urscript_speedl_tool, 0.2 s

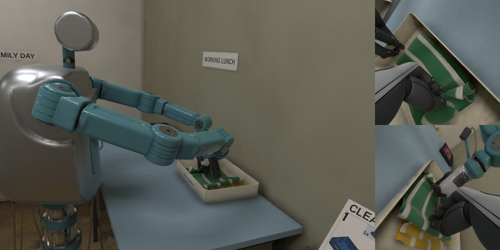R 144 473 1090, 23 97 10, -19 -5 98, 0, tips 13 40 123, 22 48 125, 4 49 125. L 86 514 1230, -11 86 50, -39 -50 78, 0, tips 13 -34 125, 21 -48 125, 2 -49 126. Base. Camera 551, 1 24 97, 100 -5 0

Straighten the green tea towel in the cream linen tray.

speedl(in_tool([0.000, 0.000, 0.000, 0.00, 0.00, 0.00]), a=5) # right
rq_move(255) # right
set_thumb([0.000, 0.000, 0.000]) # right
set_index([0.000, 0.000, 0.000]) # right
set_middle([0.000, 0.000, 0.000]) # right
speedl(in_tool([0.003, -0.011, -0.007, 0.19, 0.04, 0.00]), a=5) # left
rq_move(255) # left
set_thumb([0.000, 0.000, 0.000]) # left
set_index([0.000, 0.000, 0.000]) # left
set_middle([0.000, 0.000, 0.000]) # left
set_base([0.000, 0.000, 0.00])
